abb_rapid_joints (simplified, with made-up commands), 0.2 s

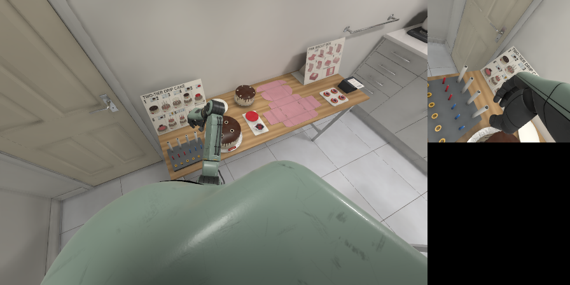R joints 48 20 93 29 -89 -53, 534 -349 1002, 1 -5 -100, 99 16 0, 30, tips 20 32 149, 31 81 150, 8 81 150, -14 48 80. Torso joints 788. Base. Head -44 60. Camera 78 -46 1751, 36 -35 -87, -69 -72 0
MoveAbsJ [48.5,20.1,93.1,29.3,-89.3,-52.7], v10, fine, tool0;
g_MoveTo 29.8;
Set_thumb [19.5,31.8,148.6];
Set_index [30.6,80.8,150.4];
Set_middle [8.0,80.5,150.1];
Set_ring [-13.7,48.5,80.0];
Set_torso [788.2];
Set_base [0.0,0.0,0.0];
Set_head [-43.7,60.1];

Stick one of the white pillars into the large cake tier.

MoveAbsJ [45.8,19.6,89.0,28.6,-84.1,-53.3], v200, fine, tool0;
g_MoveTo 30.0;
Set_thumb [19.7,31.6,148.7];
Set_index [30.3,80.7,150.2];
Set_middle [8.7,80.5,149.8];
Set_ring [-13.2,48.5,80.1];
